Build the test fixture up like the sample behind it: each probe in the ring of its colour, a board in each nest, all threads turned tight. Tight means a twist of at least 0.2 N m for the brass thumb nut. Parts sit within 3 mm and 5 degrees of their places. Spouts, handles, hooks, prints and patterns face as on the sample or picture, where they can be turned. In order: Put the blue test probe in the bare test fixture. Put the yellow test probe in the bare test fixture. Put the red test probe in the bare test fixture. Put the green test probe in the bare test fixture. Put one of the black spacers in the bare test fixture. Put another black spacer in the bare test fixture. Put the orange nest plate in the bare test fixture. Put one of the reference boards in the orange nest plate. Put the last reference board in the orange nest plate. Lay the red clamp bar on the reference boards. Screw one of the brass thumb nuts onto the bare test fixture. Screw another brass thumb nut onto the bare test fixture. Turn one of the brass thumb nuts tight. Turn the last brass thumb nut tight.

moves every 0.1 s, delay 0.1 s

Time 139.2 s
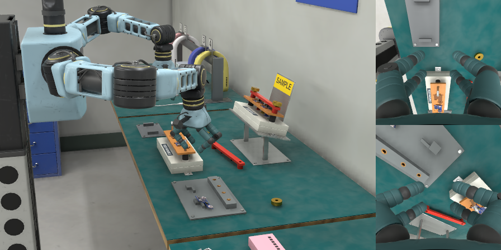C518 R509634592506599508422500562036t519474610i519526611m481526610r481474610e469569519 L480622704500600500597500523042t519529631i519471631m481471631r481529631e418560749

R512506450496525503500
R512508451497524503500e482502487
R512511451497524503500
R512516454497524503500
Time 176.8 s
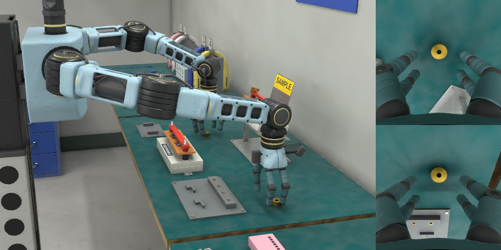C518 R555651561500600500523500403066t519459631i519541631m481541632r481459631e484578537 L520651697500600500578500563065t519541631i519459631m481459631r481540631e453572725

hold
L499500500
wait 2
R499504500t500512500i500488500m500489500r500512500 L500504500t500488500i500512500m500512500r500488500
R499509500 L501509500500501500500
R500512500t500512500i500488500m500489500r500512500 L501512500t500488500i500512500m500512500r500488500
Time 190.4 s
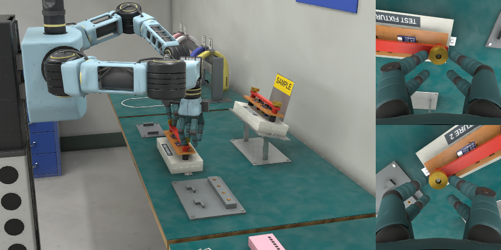C518 R504634621500600500528500596024t518479629i519520630m481517629r481483629e488570547 L493634670500600500467500594025t519521630i519480630m481484629r481516629e448555728

R498499499500504500500t500497502m500501503r500499503 L499500500500504500500t500500501i500501501m500498502r500502502
R498500499500508500500t500509497i500483494m500487495r500514495 L499500499500508500500t500487495i500521492m500518493r500482492
R498500497500519500500t500523491i500465483m500469484r500532483 L500500497500519500500t500476488i500538480m500534480r500466479
R497500495500533500500t500531484i500455470m500460472r500540471 L500499495500533500500t500472485i500543472m500537474r500463473
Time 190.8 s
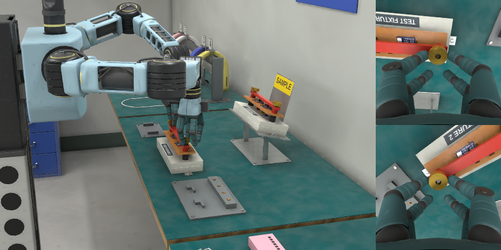C518 R504634621500600500534500594023t518480630i519519630m481511628r481490629e488570546 L493634670500600500472500596023t519519630i519480630m481491627r481508627e448556727

R494499493500549500500i500457471m500471478r500529478 L499499492500549500500t500476487i500540475m500525482r500475482
R492499493500561500500t500530484i500456470m500471478r500529478 L498499490500561500500t500480492i500535482m500520489r500481489
R490499493500568500500 L496499489501569499500t500486495i500527488m500512494r500489495e505503495
R489499495500572500500 L494499490501572499500t500484494i500530486m500515492r500486493e504503496
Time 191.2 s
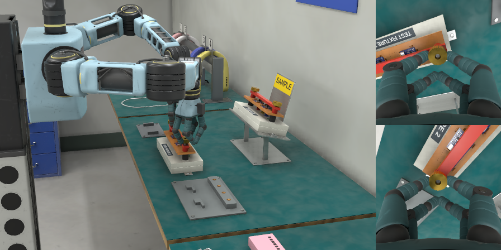C518 R502634619500600500577500564021t518481630i519518630m481505626r481496626e487571544 L493635667500600500525500597022t519518629i519480630m481495626r481505626e449557726

R488499497500574500500 L491499491500574500500t500480492i500534483m500519489r500481489e503503497
R487499499500574500500 L490499493500574500500t500477490i500538479m500523485r500477485e502505499
R487499502500574500500 L489499495500574500500t500474488i500541475m500526482r500474482e500505502
R488499504500574500500 L488499497500574500500t500472485i500544471m500529478r500471478e499504503
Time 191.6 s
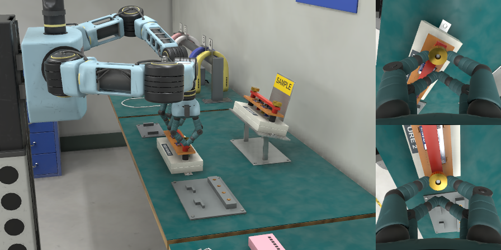C518 R499634618500600500599500489021t518481630i519518630m481505626r481496626e487571543 L491635664500600500588500548021t519518630i519480630m481494626r481504626e450558726

R489499506500574500500 L487499500500574500500e497503505
R490499508500574500500e503498508 L487499502500574500500t500473486i500543471r500472479
R492499510500575500500e504496510 L488499505500574499500i500543472m500528479r500473479
R494498511500575500500e504498510 L489499507500574499500
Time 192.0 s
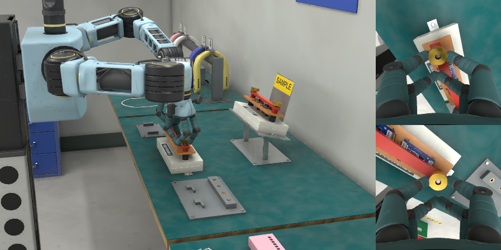C518 R496634619500600500560500420021t518481630i519518630m481505626r481496626e488570545 L487635664500600500595500469021t519518629i519481630m481495626r481504626e449559728

R496499512500574500500e504499510 L491499509501574499500
R498499512500574500500 L492499511501575499500
R501499512500574500500 L495499512500575500500
R503499511500574500500 L497499513500574500500e492503510
